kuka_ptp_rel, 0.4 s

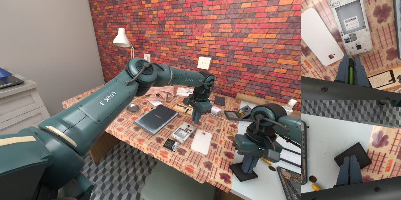R joints 83 17 -86 74 -93 98 -149, 502 -79 32, -14 -9 -99, -43 90 -2, 2. L joints 103 10 -127 46 -56 74 170, 623 145 60, 1 -1 -100, 61 79 0, 11. Torso joints 252. Base. Head 35 30. Camera 103 52 455, 71 49 -51, 57 -82 0

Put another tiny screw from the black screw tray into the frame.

R: PTP_REL {A1 0.62, A2 -1.57, A3 -1.35, A4 -0.80, A5 -0.15, A6 1.63, A7 -15.03}
R: GRIP(3.8)
L: GRIP(0.0)
